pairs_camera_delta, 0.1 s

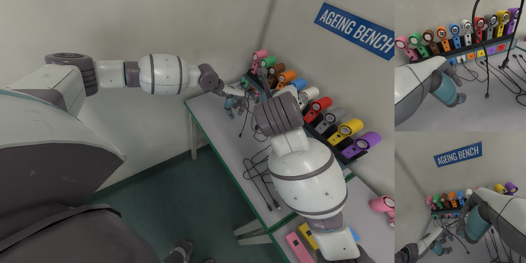R 236 -121 605, -21 -16 96, 95 -25 17, 0, tips 24 47 133, 28 62 135, 9 56 79. L 189 -86 831, 19 77 61, -87 42 -26, 12, tips 21 -35 153, 23 -81 155, 9 -54 92. Base. Camera 743, 0 -57 -82

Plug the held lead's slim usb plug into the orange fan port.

R: thumb thumb_x=+2 thumb_y=+9 thumb_z=-5 index index_x=+2 index_y=-10 index_z=-6 middle middle_x=+0 middle_y=+0 middle_z=+0 | L: grip=+1 thumb thumb_x=+0 thumb_y=+0 thumb_z=+0 index index_x=+0 index_y=+0 index_z=-1 middle middle_x=-1 middle_y=+0 middle_z=+0 | base forward=+0 left=+0 turn_left=+0.0
